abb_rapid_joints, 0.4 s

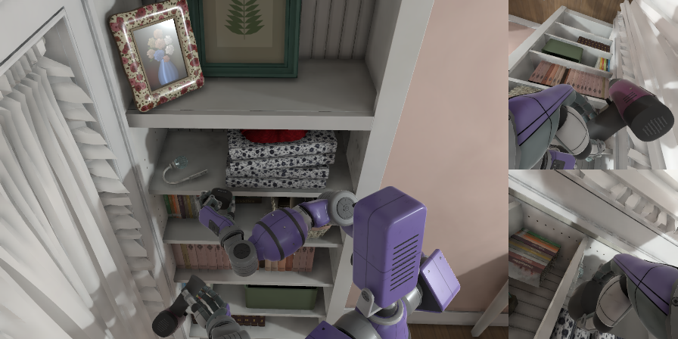R joints 140 -17 -101 72 -135 98 -164, 481 124 1479, 61 -79 -8, 79 60 16, 53, tips 17 11 124, 24 80 126, 7 79 125, -10 43 56. L joints 78 120 -30 132 -61 51 44, 322 347 1429, 100 3 7, -8 49 87, 36, tips 14 -22 124, 23 -73 125, 5 -73 126, -12 -77 122. Torso joints 541. Camera -147 557 2285, 55 -50 -68, -68 -73 -1
T_ROB_R: MoveAbsJ [139.5,-17.5,-100.6,71.6,-134.6,98.0,-163.7], vmax, fine, tool0;
T_ROB_R: g_MoveTo 53.3;
T_ROB_R: Set_thumb [17.2,11.2,124.5];
T_ROB_R: Set_index [24.3,79.5,125.6];
T_ROB_R: Set_middle [6.7,79.4,125.1];
T_ROB_R: Set_ring [-10.2,43.4,55.9];
T_ROB_L: MoveAbsJ [77.6,119.8,-29.8,132.3,-60.5,51.2,43.5], vmax, fine, tool0;
T_ROB_L: g_MoveTo 35.8;
T_ROB_L: Set_thumb [14.3,-22.5,124.0];
T_ROB_L: Set_index [22.8,-73.4,125.4];
T_ROB_L: Set_middle [4.6,-73.3,125.8];
T_ROB_L: Set_ring [-12.1,-77.3,121.8];
Set_torso [540.9];

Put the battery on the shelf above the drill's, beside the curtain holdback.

T_ROB_R: MoveAbsJ [141.8,-19.2,-107.5,71.5,-134.8,93.2,-172.4], vmax, fine, tool0;
T_ROB_R: g_MoveTo 38.8;
T_ROB_R: Set_thumb [19.3,58.2,109.5];
T_ROB_R: Set_index [22.0,53.6,120.1];
T_ROB_R: Set_middle [5.7,55.7,117.0];
T_ROB_R: Set_ring [-10.2,43.4,56.0];
T_ROB_L: MoveAbsJ [77.1,119.7,-29.5,132.5,-61.0,51.2,43.5], vmax, fine, tool0;
T_ROB_L: g_MoveTo 21.1;
T_ROB_L: Set_thumb [9.5,-63.7,106.0];
T_ROB_L: Set_index [20.8,-45.4,116.4];
T_ROB_L: Set_middle [4.3,-57.1,120.3];
T_ROB_L: Set_ring [-11.8,-70.7,120.2];
Set_torso [542.1];
